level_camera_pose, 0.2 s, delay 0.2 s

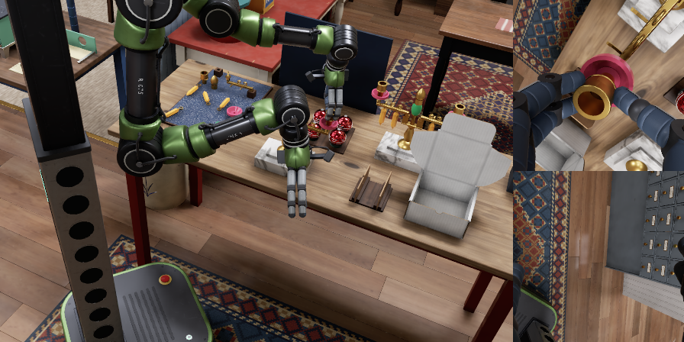R 149 912 920, 10 77 -63, -20 -60 -77, 126, tips 0 -75 146, 12 74 147, -12 74 147. L 272 975 1384, 1 95 -30, -10 30 95, 23, tips 0 20 145, 12 -19 146, -12 -20 146. Base. Camera 1221, 3 66 75, 100 -5 0
R537728480510577437480440423126t500500500i500500500m500500500 L568744596501595470490530595023t500500500i500500500m500500500 B500500500

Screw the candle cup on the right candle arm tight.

L569744596473595484579531552008t500490497i500507498m500509498
